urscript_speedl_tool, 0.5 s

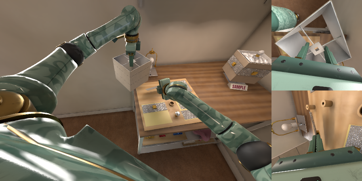R 152 475 415, -12 69 72, 25 72 -65, 2. L -23 340 500, -2 100 0, 7 0 100, 50. Base. Camera 571, 0 77 63, 100 0 0

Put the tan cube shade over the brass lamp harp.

speedl(in_tool([-0.015, 0.003, -0.109, -0.08, 0.00, -1.00]), a=5) # right
rq_move(255) # right
speedl(in_tool([0.002, 0.000, 0.001, 0.00, 0.00, 0.00]), a=5) # left
rq_move(162) # left
set_base([0.000, 0.000, 0.000])
